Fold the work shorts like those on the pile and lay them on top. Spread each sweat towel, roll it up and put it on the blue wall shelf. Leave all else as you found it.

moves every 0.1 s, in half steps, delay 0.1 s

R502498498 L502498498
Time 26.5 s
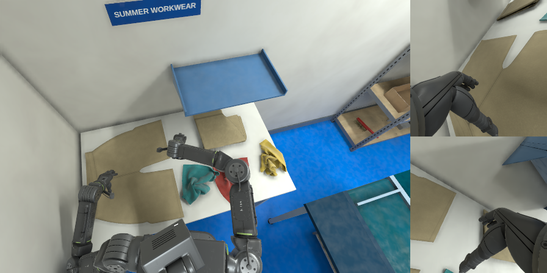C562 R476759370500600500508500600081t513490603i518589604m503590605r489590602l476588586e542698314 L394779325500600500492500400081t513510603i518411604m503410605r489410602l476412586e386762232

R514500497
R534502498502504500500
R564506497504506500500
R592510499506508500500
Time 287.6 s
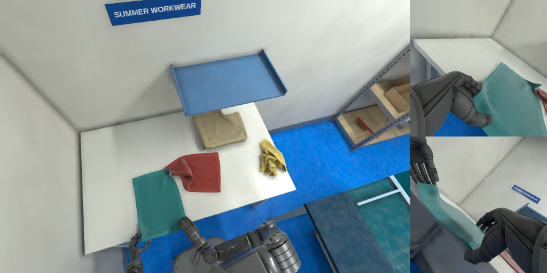C562 R486799274453571553453429553055t513506604i518573606m503573605r489573602l477575592e587764262 L439793258548545575587474459054t513494604i517427605m503428605r490427602l477425592e436736148

R500502496500504500500 L508508467505512538500
R500502496 L510508477505516542500
R500502496500504500500 L511506481507518544500
R500504496 L509506485507518544500
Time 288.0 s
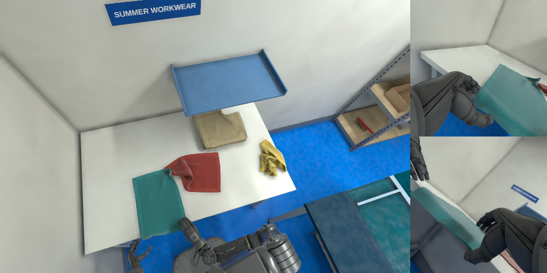C562 R486800274454571554454429554055t513506604i518573606m503573605r489573602l477575592e586765260 L440795252543553573588494452054t512494604i517427605m503428605r490427602l477425592e447738143

R500504496500504500500 L509506485505518542500
R502502496e497502484 L509506487505518542500
R502502496500504500500e500504478 L509506489505520542500
R500502496e500504474 L511506491505520544500
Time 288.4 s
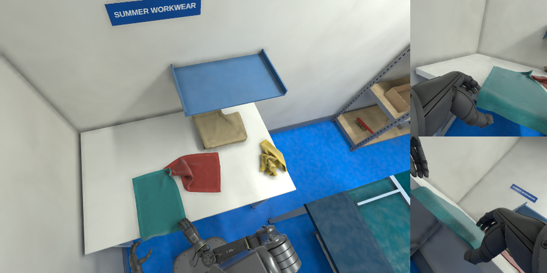C562 R486800273455571555455429555055t513506604i518573606m503573605r489573602l477575592e586765258 L441796250537560570581516443054t512494604i517427605m503428605r490427602l477425592e461742142

R500502494500504500500e498504476 L512508493505520544500
R500502494e497504482 L510508497505518544500
R500504496500504500500 L508508499507518542500
R500504496 L508508501505518542500
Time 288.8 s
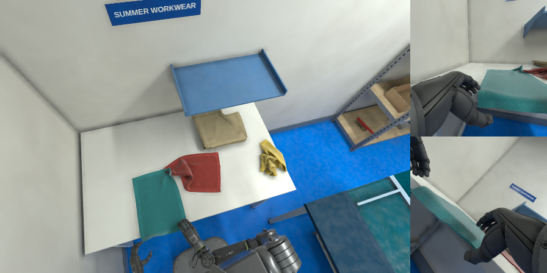C562 R486801272457571556456429555055t513506604i518573606m503573605r489573602l477575592e585766255 L442798249529567569567537436055t513494604i517427605m503428605r490427602l477425592e475747145

R500504496500504500500 L508508501505520542500e544520525
R500502496 L508508501505520544500e528514520
R500502496500504500500 L508506503507520544500e515512515
R500502496e497502484 L508506503507518544500e507508512
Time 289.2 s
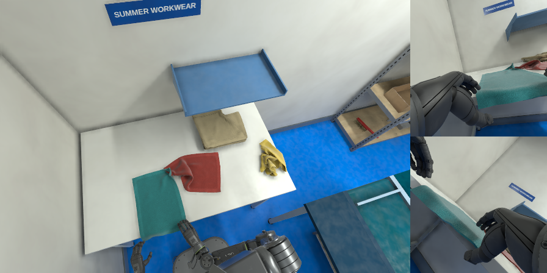C562 R485801272458571557457429556055t513506604i518573606m503573605r489573602l477575592e584766253 L443799249520571568548553431055t513494604i517427605m503428605r490427602l477425592e481750149

R500502496500504500500e498504476 L508508503505518542500e501508510
R500502496e498502474 L508508505505518542500e495506508
R500504494500504500500e496502476 L508508505505520542500e490506507
Re495502482 L509508507505520544500e486506505
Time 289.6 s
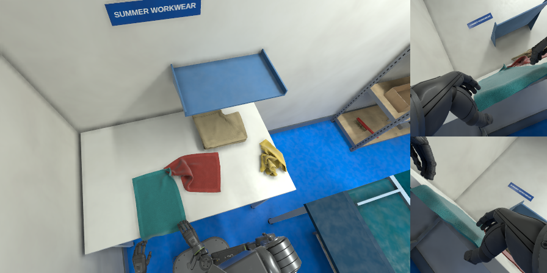C562 R485802271459571558458429557055t513506604i518573606m503573605r489573602l477575592e584766249 L444801250509572569526565429055t513494604i517427605m503428605r490427602l477425592e481751150

R500502496500504502500 L509508507505518540500e484506505
R500502496 L509508507504514532500e484504503
L504504506504510524500
hold
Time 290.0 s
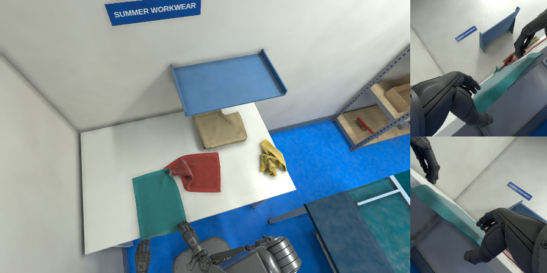C562 R485802270459570558460429558055t513506604i518573606m503573605r489573602l477575592e583767248 L445802251501571570505570429055t513494604i517427605m503428605r490427602l477425592e479752151

hold
L502500500
hold
hold
R500500500
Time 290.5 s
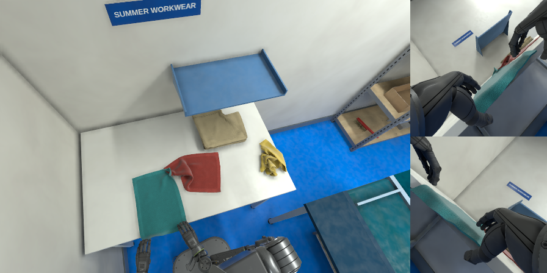C562 R485802270460570558460429558055t513506604i518573606m503573605r489573602l477575592e583767248 L445802251499570571501571430055t513494604i517427605m503428605r490427602l477425592e479752151

R500502500 L500502500
Re496490500 Le498494506
Re492480501 Le501488512
Re488470499 Le503480518
Re486462499 Le506476524
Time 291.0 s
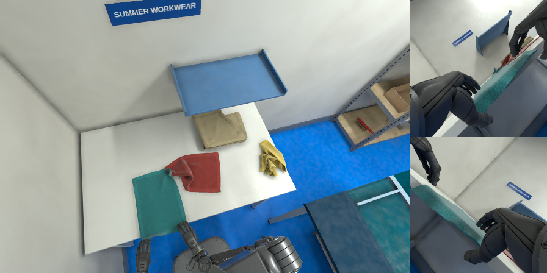C562 R485803270459570559460429558055t513506604i518573606m503573605r489573602l477575592e582764248 L445802251499570571501571430055t513494604i517427605m503428605r490427602l477425592e479750152

Re482458499 Le504472528
Re480454497 Le504470530
Re478452498 Le502468530
Re478452498 Le500468530
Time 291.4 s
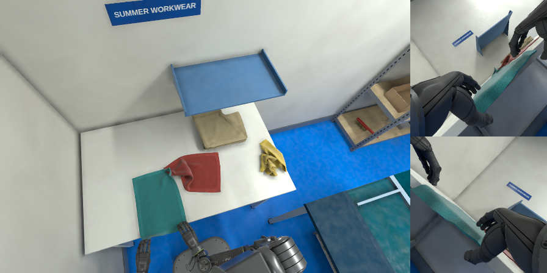C562 R485803270459570559460429558055t513506604i518573606m503573605r489573602l477575592e579757247 L445802251499570571501571430055t513494604i517427605m503428605r490427602l477425592e480746157

Re478454498 Le498470530
Re478460498 Le498472526
R502498500e482466497 L502498500e498476522
Re488474497 L502498500e497482516
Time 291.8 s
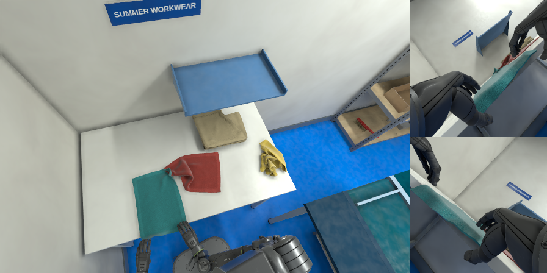C562 R485803270459570559460429558055t513506604i518573606m503573605r489573602l477575592e575750247 L445802251499570571501571430055t513494604i517427605m503428605r490427602l477425592e480741162

Le499488510
hold
hold
hold
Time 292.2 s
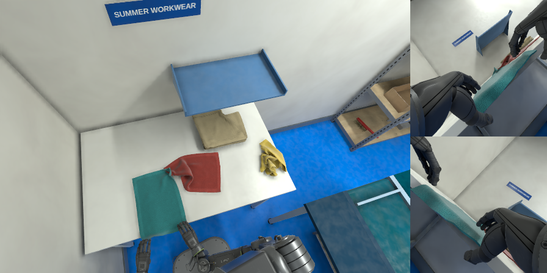C562 R485803270459570558460429558055t513506604i518573606m503573605r489573602l477575592e574748247 L445802251499570571501571430055t513494604i517427605m503428605r490427602l477425592e480740163

L500498502
R500500502 L499498508
R500500504 L497500514e486504503
R499500508 L496504524e474506506
R497500510 L492508533e465508511
R497500510 L493512539e461510519
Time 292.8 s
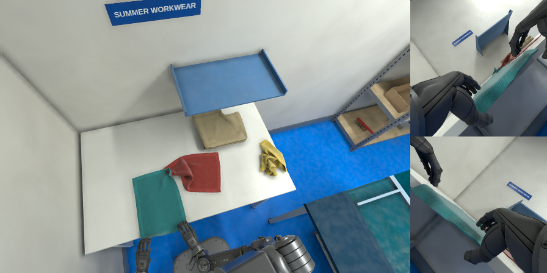C562 R485803271459570558460429558055t513506604i518573606m503573605r489573602l477575592e574748247 L444803254499570571501571430055t513494604i517427605m503428605r490427602l477425592e476741164

R497500512 L493518537e464510523
R497500512 L494518529e470510524
R497500512 L495518518
R497500510498500498500 L497512514
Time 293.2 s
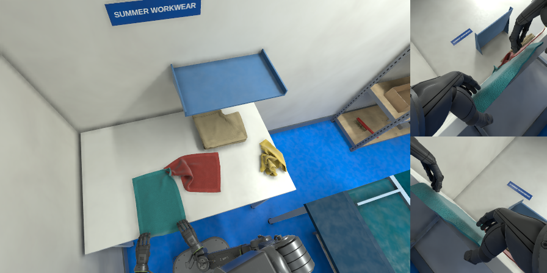C562 R484803273460570558460429558055t513506604i518573606m503573605r489573602l477575592e573748248 L443806260499570571501571430055t513494604i517427605m503428605r490427602l477425592e471742168

R497500510 L497506514
R497498510 L497502514
R497500512 L497502514
R497500512 L495500514
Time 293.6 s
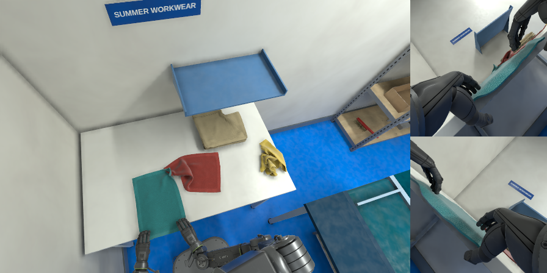C562 R483803274460571558459430559055t513506604i518573606m503573605r489573602l477575592e573748249 L442807262499570571501571430055t513494604i517427605m503427605r490427602l477425592e470743170

R497500512 L495500514
R497500510 L497496512i500501500
L501492508i500501501
R498500504 L500490504
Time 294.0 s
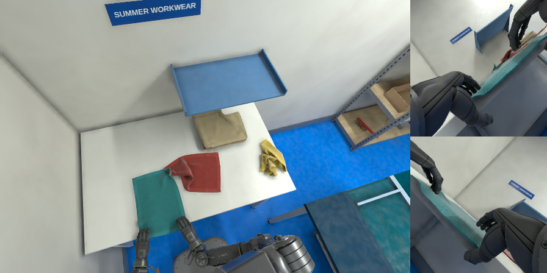C562 R482803276460571558459430559055t513506604i518573606m503573605r489573602l477575592e572748250 L441807264499570571501571430055t512494604i518427605m503427605r490427602l477425592e469743171

hold
hold
hold
Li500500499
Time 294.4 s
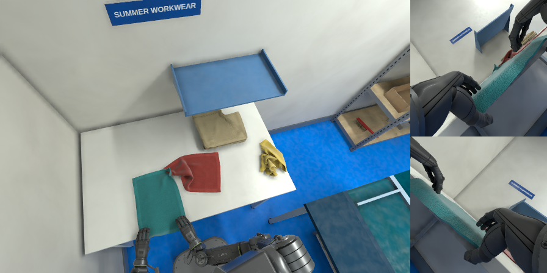C562 R482803277460571558459430559055t513506604i518573606m503573605r489573602l477575592e572748250 L441806264499571571501571429055t512494604i517427606m503427605r490427602l477425592e469743171

hold
hold
L502500500
hold
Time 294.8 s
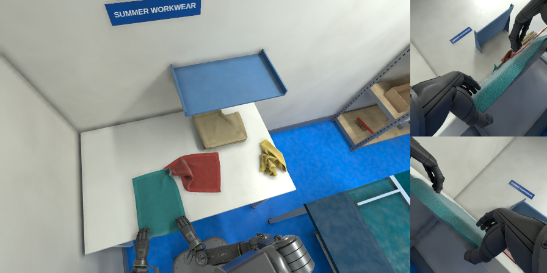C562 R482803277460571558459430559055t513506604i518573606m503573605r489573602l477575592e572748250 L441806264499571571501571429054t512494604i518427605m503427605r490427602l477425592e469743171

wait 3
R504498496t500505500i500497500m500496500r500496500l500496500 Lt500495500i500506500m500504500r500504500l500505500
R504498494t500506500i500496500m500495500r500495500l500495500 L502498498t500494500m500505500r500505500
R503496492i500496500m500495500r500495500l500496500 L504492494i500506500m500505500r500505500l500505500
R503494492t500505500i500495500m500495500r500495500l500496500 L505488488t500495500i500505500m500505500r500505500l500505500
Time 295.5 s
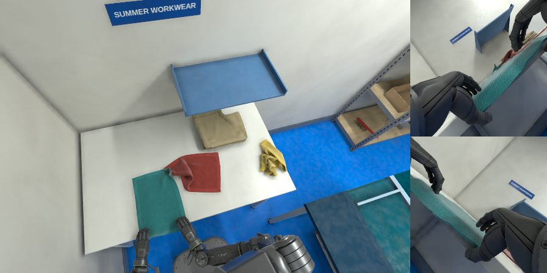C562 R482803276460571558459430559046t513510604i518570606m503568605r489569602l477570592e572748249 L441805264499571571501571429045t513489604i517433605m503432605r490431602l477430592e469743170

R503492492t500504500i500495500m500495500r500495500l500495500 L505484486t500496500i500505500m500505500r500505500l500505500
R504490494t500504500i500495500m500495500r500495500 L505482486500502500500t500496500i500505500m500505500r500505500l500505500
R504490494t500504500i500495500m500495500r500495500l500496500 L505480488t500496500i500504500m500505500r500505500l500505500
R504490494t500504500i500494500m500495500r500495500l500495500 L503478492t500496500i500504500m500505500r500505500l500505500
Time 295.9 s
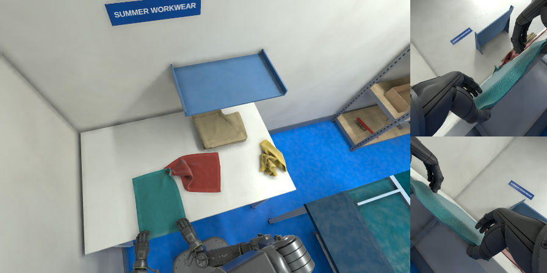C562 R483802275460571558459430559035t513515604i518564606m503562605r489563602l477565592e573748249 L442803262500571571500571429034t513485604i517439605m504438605r490437602l477437592e469741167

R504490496t500504500i500494500m500495500r500495500l500495500 L502480496t500496500i500504500m500505500r500505500l500505500
R502488498t500504500i500494500m500495500r500495500l500495500 L502482500t500496500i500504500m500505500r500505500l500505500
R500488500t500504500i500494500m500495500r500495500l500495500 L500484504t500496500i500504500m500505500r500505500l500505500
R500488502t500504500i500494500m500495500r500495500l500495500 L499488508t500496500i500504500m500505500r500505500l500505500
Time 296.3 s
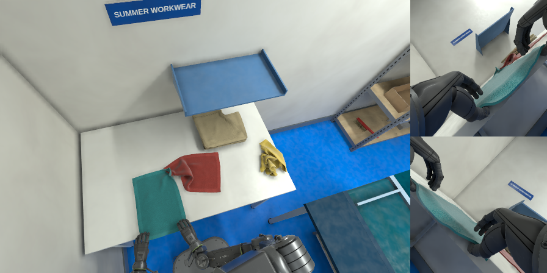C562 R483800274460571558459430559024t513520604i518556606m503556605r489556602l476559592e575748249 L442800262500571571500571429024t513480604i517444605m504444605r490444602l477443592e469740164

R500492504t500504500i500494500m500495500r500495500l500495500 L499490508t500496500i500504500m500505500r500505500l500505500
R500492504t500504500i500494500m500495500r500495500l501494500 L501492508t500496500i500504500m500505500r500505500l500505500
R500494504t500504500i500494500m500495500r500494500l501494500 L500494506t500496500i500504500m500505500r500505500l500505500
R500496506t499504500i500493500m500495500r500494500l500494500 L500496506t500496500i500504500m500505500r500505500l501506500
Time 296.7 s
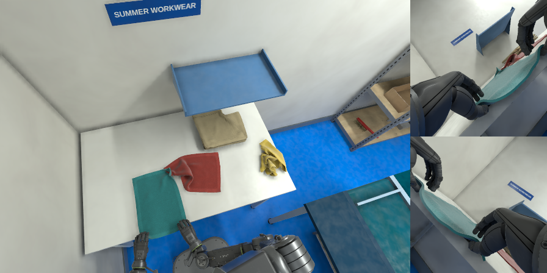C562 R483799275460571558459430559012t513524604i518549606m503550605r489550602l477552592e575748249 L442798263500571571500571429014t513476604i517449605m504450605r490450602l476449592e468740164

Rt499505500i500493500m500495500r500494500l500495500 L500498506t500495500i500504500m500505500r500506500l501506500
R500500506t500505500i500493499m500495500r500494500l500495500 L500500506t500495500i500504500m500505500r500506500l500506500
R498500506t500505500i500493498m500495500r500494500l500494500 L498500506t500495500i500505500m500505500r500506500l500505500
R499500508t500505500m500494500r500494500l500494500 L499500508t500495500i500505500m500505500r500506500l500505500
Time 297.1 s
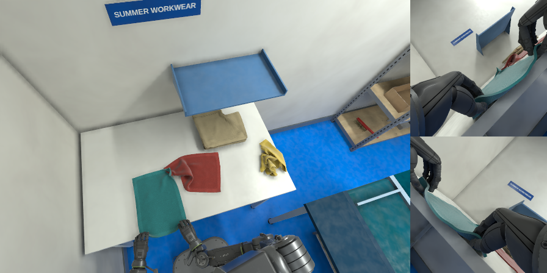C562 R483798276460571558459430559003t513528605i518542606m503544606r489542603l477545592e575748250 L442798264500571571500571429003t513470605i517453605m504456606r490457603l476456592e468741165

Rt500507499m500494499l500495500 L498498506t500495500i500505500m500506500r500505499
Rm500497498 Lt500494499i500506499
Rt501513496i499492497m501495497 Lt500492499i500507498
Rt502519493i498489495m501494496 Lt500492498i500504499m500504498
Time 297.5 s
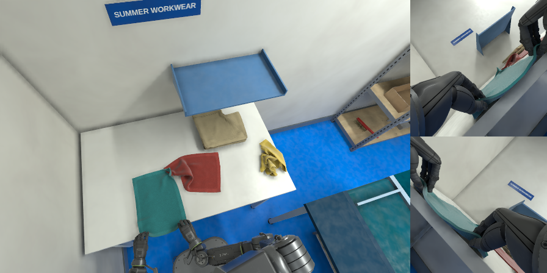C562 R482798277460571558459430559001t513529605i519542605m503543606r489538603l476540592e575748250 L441798265500571571500571429000t513470606i518457606m503459607r490462602l477460592e468741165

Rt502520493i498488495 Lt501486496i499507498m500505497
Lt501480493i499510496m501507496
Rt501519493 Lt502479492i499511496
Ri494491496
hold
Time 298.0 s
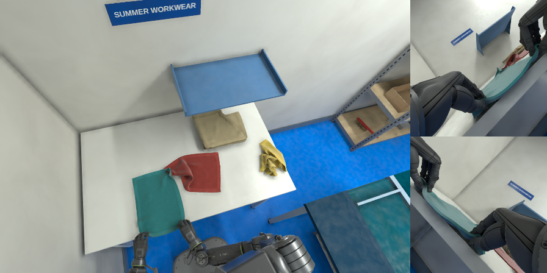C562 R482798277460571558459430559000t513530605i522540605m503542605r489538603l476540592e575748250 L441798265500571571500571429000t513469606i519458606m503459607r490462602l477460592e468741165

hold
Ri500489496
hold
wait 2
R500494502496500498500 L502494502494500500500
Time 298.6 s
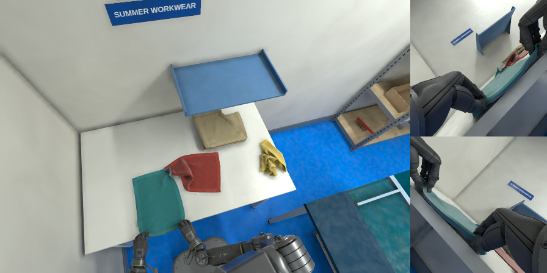C562 R482798277460571558459430559000t511531605i517541605m503543605r489538603l476540592e575748250 L441798265500571571500571429000t513469606i519458605m504459607r490462602l477460592e468741165

R500488504492500497500 L500488504488502499500
R499480508483500491500 L499480508482502499500
R499476512477498490500 L499474512476504498500
R497472514475496488500 L497472514474504498500
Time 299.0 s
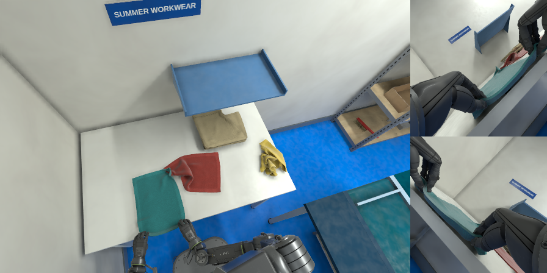C562 R482797277463576553457435563000t511531605i517541605m503542605r489538603l476540592e577747250 L441796265501576566500566424000t513469606i519459605m504459607r490462602l477460592e461738162

R495472516473496488500 L497472516472506498500
R495476518473496488500 L497476518470506498500
R495478518473498488500 L497478520470504498500
R495482520473498488500e500498524 L497482520470502498500
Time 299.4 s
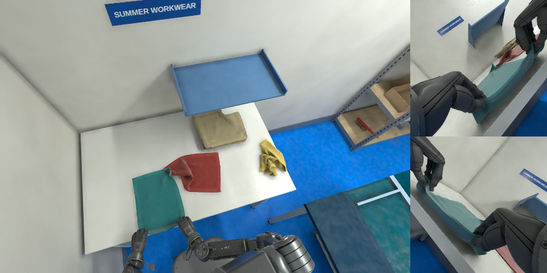C562 R481793280468586540452449571000t511531605i517541605m503542605r489538603l476540592e580747252 L441793268504585552498552415000t513469606i519459605m504459607r490462602l477460592e440730162

R494484523473500488500e494498527 L495484520470498498500
R494486525473502488500e488498529 L493488521470496498500
R494488527471502488500 L491490521468494498500
R492488529471502488500 L490490523468494498500
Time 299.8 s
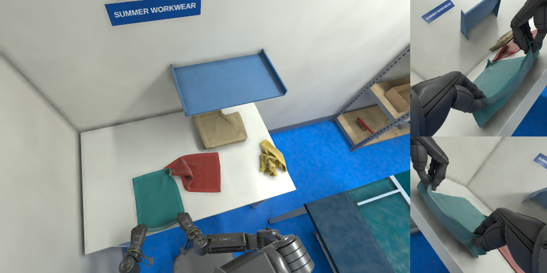C562 R480791283474593526449464578000t511531605i517541605m503542605r489538603l476540592e579746257 L440790272504593537500537407000t513469606i519459605m504459607r490462602l477460592e420720173

R492490529471502488500 L490492525468494498500
R492492529473504488500 L492494525468496498500
R494494527473504488500 L494496525468496496500
R494498527473504488500 L496498524470496496500
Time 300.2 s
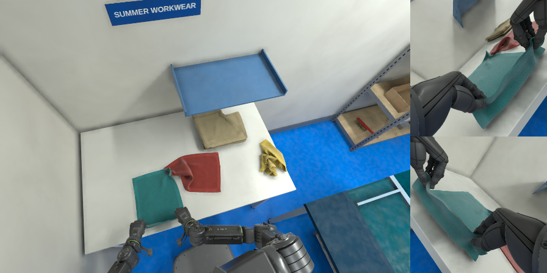C562 R479790288481598511448481583000t511531605i517542605m503542605r489538603l476540592e575746262 L438790276505598520503520402000t513469606i519459605m504459607r490462602l477460592e411713186

R492502527473504488500 L496502526470494496500
R492508527471504488500 L496508526470494496500
R492514529471504488500 L496514528470494496500
R494522529473506488500 L496522528470494496500
